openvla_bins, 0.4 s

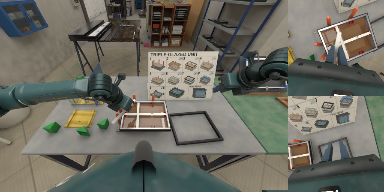R 327 -27 451, -1 23 97, 100 0 1, 22. L -77 49 492, 24 37 90, 84 38 -38, 11. Base. Head 0 45. Camera 549, 0 -71 -71

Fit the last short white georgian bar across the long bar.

128 128 128 128 128 128 52 175 134 142 128 89 88 20 128 128 128 128 128
